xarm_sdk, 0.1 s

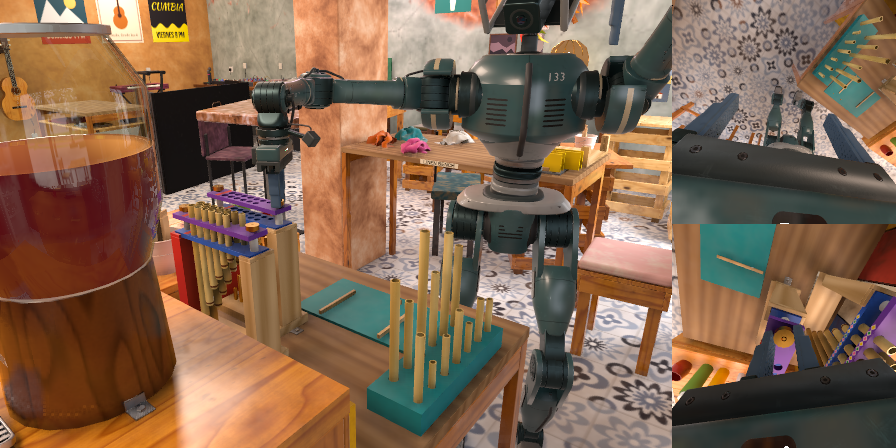R 492 -490 307, -1 0 -100, 99 15 -1, 25. L 492 162 612, 0 0 -100, 0 -100 0, 110. Base. Camera 1423 -69 615, -90 -28 -34, -29 96 -2
right.set_servo_cartesian([492.0, -490.2, 307.3, -179.7, 0.2, 98.5])
right.set_gripper_position(192)
left.set_servo_cartesian([491.8, 161.9, 612.3, 180.0, 0.0, 0.0])
left.set_gripper_position(850)
base.move(0.0, 0.0, 0.0)

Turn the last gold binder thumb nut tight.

right.set_servo_cartesian([491.5, -491.2, 307.3, -179.7, 0.2, 72.0])
right.set_gripper_position(158)
left.set_servo_cartesian([491.7, 161.9, 612.3, 180.0, 0.0, 0.0])
base.move(0.0, 0.1, 0.0)
